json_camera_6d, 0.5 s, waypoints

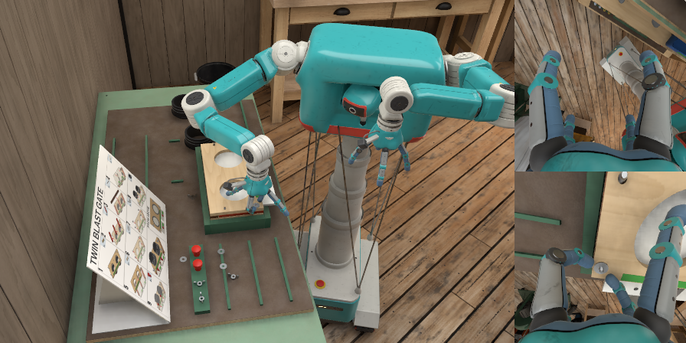R -1 103 1465, -1 75 66, 43 -60 68, 27, tips 0 -20 111, 96 0 109, 0 20 111, -95 0 109. L 323 -21 1299, -2 75 67, -99 -12 11, 126, tips 0 73 123, 73 0 123, 0 -73 123, -73 0 123. Base. Camera 1135, 2 -75 -67
{"right": {"position": [-0.001, 0.103, 1.465], "rotation": [-0.902, -0.294, 0.316, 0.432, -0.596, 0.677], "gripper": 0.027, "thumb": [0.000, -0.020, 0.111], "index": [0.096, 0.000, 0.109], "middle": [0.000, 0.020, 0.111], "ring": [-0.095, 0.000, 0.109]}, "left": {"position": [0.323, -0.021, 1.299], "rotation": [-0.161, 0.655, -0.738, -0.987, -0.123, 0.106], "gripper": 0.126, "thumb": [0.000, 0.073, 0.123], "index": [0.073, 0.000, 0.123], "middle": [0.000, -0.073, 0.123], "ring": [-0.073, 0.000, 0.123]}, "base": [0.000, 0.000, 0.000]}

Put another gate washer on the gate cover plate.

{"right": {"position": [-0.029, 0.107, 1.423], "rotation": [-0.871, -0.335, 0.359, 0.491, -0.578, 0.652], "gripper": 0.029, "thumb": [0.000, -0.021, 0.111], "index": [0.097, 0.000, 0.108], "middle": [0.000, 0.021, 0.111], "ring": [-0.097, 0.000, 0.108]}, "left": {"position": [0.323, -0.021, 1.299], "rotation": [-0.161, 0.655, -0.738, -0.987, -0.123, 0.106], "gripper": 0.126, "thumb": [0.000, 0.073, 0.123], "index": [0.073, 0.000, 0.123], "middle": [0.000, -0.073, 0.123], "ring": [-0.073, 0.000, 0.123]}, "base": [0.000, 0.000, 0.000]}
